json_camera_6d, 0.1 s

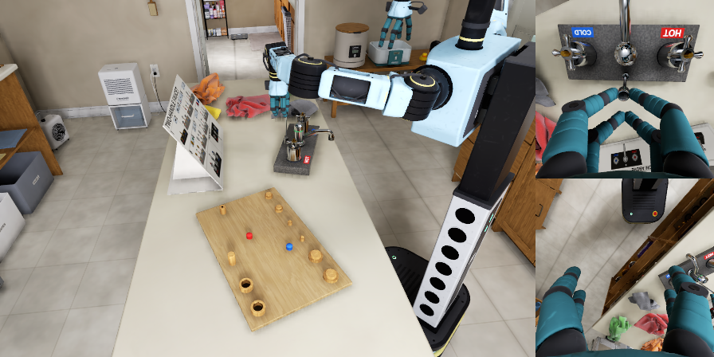R 466 -506 1295, 4 80 60, -70 45 -55, 112, tips 19 -66 131, 19 66 131, -19 66 131, -19 -66 131. L 49 -246 1315, 9 78 62, -22 63 -75, 11, tips 18 12 130, 19 -15 130, -19 -5 130, -19 6 130. Base. Camera 767, -4 -80 -61
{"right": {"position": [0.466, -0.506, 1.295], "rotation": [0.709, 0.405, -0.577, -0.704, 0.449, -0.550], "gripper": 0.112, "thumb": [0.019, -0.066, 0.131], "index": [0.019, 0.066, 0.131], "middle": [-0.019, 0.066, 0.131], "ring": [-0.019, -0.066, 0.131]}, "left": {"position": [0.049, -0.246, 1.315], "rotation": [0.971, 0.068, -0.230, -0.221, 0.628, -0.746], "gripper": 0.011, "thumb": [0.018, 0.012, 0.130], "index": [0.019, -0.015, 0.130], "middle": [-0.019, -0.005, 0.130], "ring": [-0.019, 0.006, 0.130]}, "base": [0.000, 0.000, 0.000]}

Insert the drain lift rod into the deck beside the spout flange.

{"right": {"position": [0.466, -0.506, 1.295], "rotation": [0.709, 0.405, -0.577, -0.704, 0.450, -0.549], "gripper": 0.112, "thumb": [0.019, -0.066, 0.131], "index": [0.019, 0.066, 0.131], "middle": [-0.019, 0.066, 0.131], "ring": [-0.019, -0.066, 0.131]}, "left": {"position": [0.050, -0.239, 1.322], "rotation": [0.971, 0.064, -0.232, -0.221, 0.620, -0.753], "gripper": 0.000, "thumb": [0.018, 0.005, 0.128], "index": [0.019, -0.003, 0.126], "middle": [-0.019, 0.005, 0.125], "ring": [-0.019, -0.004, 0.125]}, "base": [0.000, 0.000, 0.000]}
